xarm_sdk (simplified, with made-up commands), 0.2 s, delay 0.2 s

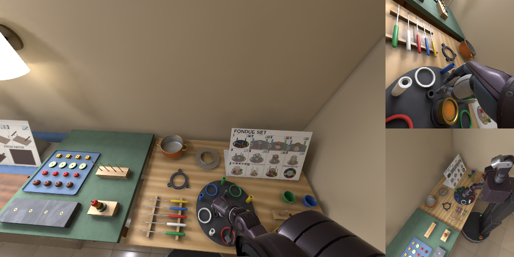R 253 -183 91, 8 -4 -100, 91 42 5, 0, tips 12 35 103, 21 49 106, 4 42 104, -8 36 47, -19 35 43. Base. Head -17 47. Camera 125 -26 823, 65 -20 -73, -29 -96 0
arm.set_servo_cartesian([252.6, -182.6, 91.4, 177.2, 4.2, 114.7])
arm.set_gripper_position(0)
arm.move_thumb(12.0, 34.9, 103.1)
arm.move_index(20.8, 49.4, 106.1)
arm.move_middle(3.6, 42.4, 104.0)
arm.move_ring(-8.4, 36.0, 47.2)
arm.move_little(-18.5, 35.2, 42.9)
base.move(0.0, 0.0, 0.0)
head.move(-17.2, 47.1)

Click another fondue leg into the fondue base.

arm.set_servo_cartesian([254.9, -181.7, 85.6, 177.2, 7.7, 114.7])
arm.move_thumb(13.8, 47.9, 97.8)
arm.move_index(18.7, 38.5, 102.3)
arm.move_middle(4.1, 36.8, 101.0)
arm.move_ring(-8.5, 36.1, 47.0)
arm.move_little(-18.3, 35.2, 42.8)
base.move(0.0, 0.1, 0.0)
